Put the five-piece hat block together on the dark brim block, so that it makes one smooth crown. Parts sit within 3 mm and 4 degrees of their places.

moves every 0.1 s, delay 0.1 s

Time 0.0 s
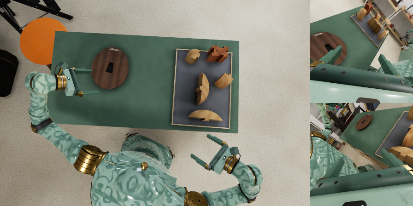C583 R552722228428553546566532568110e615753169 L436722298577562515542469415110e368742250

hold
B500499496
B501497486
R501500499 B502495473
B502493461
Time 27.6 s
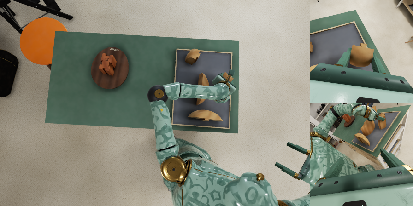C583 R641723220429553546567532567110e703753160 L601768315541576551577500437055e506719282

L481456499500499500500
L473457500500498500500e477477491
L465462501500497500500e471481488
L459467501500496500500e466487485
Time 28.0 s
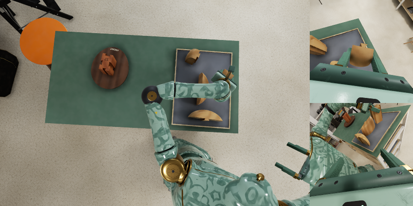C583 R641723220429553546567532567110e703753160 L593750314541575551578500438055e498709280

L454473502500496500500e464491482
L451478502500496500500
L449482501500496500500
L448486501500496501500
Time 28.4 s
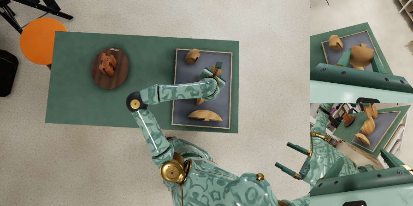C583 R641722220429553546567532567110e703753160 L574738315538575554582500442055e482706272

L447489502500495501500
L447491502500495500500
L446494501500495500500
L446496501500495501500
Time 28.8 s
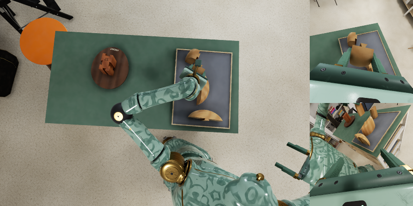C583 R641723220429553546567532567110e703753160 L551733316534576556585500448055e467709260

L446497501500496501500
L446498502500496500500
L446499502500495500500
L447499501500495501500
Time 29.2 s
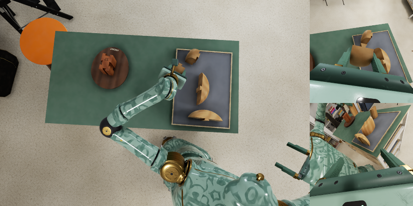C583 R641722220429553546567532567110e703753160 L527731316531576558588500453055e455715246

L447499501500495501500
L447499501500495500500e488513475
L446500501500495500500e492513476
L447500501500495500500e494511479
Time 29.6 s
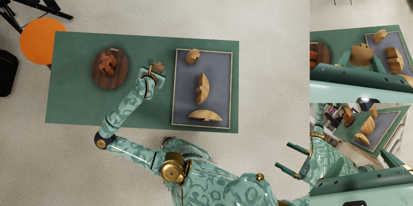C583 R641723220429553546567532567110e703753161 L504731317526576560591500460055e449721233

L447499501500495500500e496509481
L448499500500496500500e496507485
L448499501500496501500e497505487
L448500501500495501500e498503490
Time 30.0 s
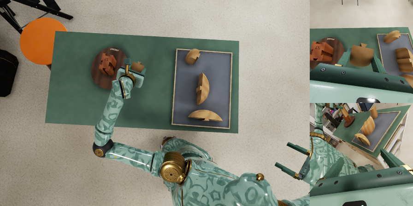C583 R641722220429553546567532567110e703753160 L480731318523576561594500466055e446725225

L448499501500495500500e498502492
L447499501500495500500e499500495
L448501501500495500500e499499497
L451501501500496500500e500498500
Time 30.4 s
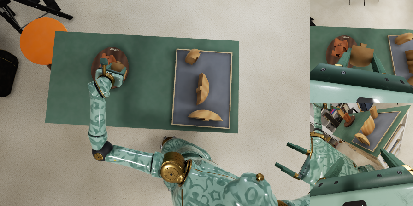C583 R641722220429553546567532567110e703753160 L457732318518576563596500472055e446726221

L458501501500496501500
L467502501500497501500
L478503501500498500500
L488502501
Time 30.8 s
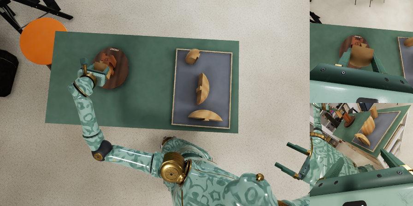C583 R641722220429553546567532567110e703753160 L438733318515576563597500477055e446725222

L495501500501499501500
hold
hold
hold
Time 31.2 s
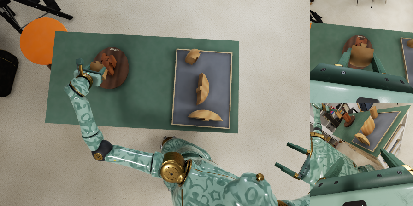C583 R641722220429553546567532567110e703753160 L435734319514576564598501478055e446725222

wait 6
L501498499
hold
hold
hold
L500503499
